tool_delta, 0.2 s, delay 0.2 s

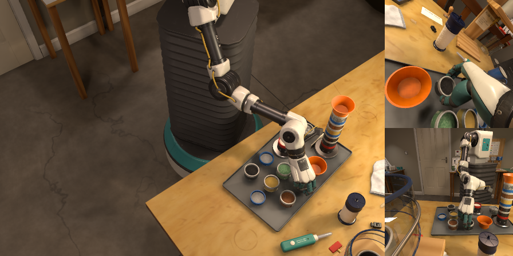R 352 1475 790, 0 100 0, 40 0 -92, 52, tips 15 13 125, 24 80 126, 6 80 125, -10 40 66, -22 39 59. Base. Camera 2257, -3 82 58, 100 3 0

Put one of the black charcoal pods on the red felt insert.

R500500499500500500484t501513498i499496499m500496499r500500497l501500497 B500500500
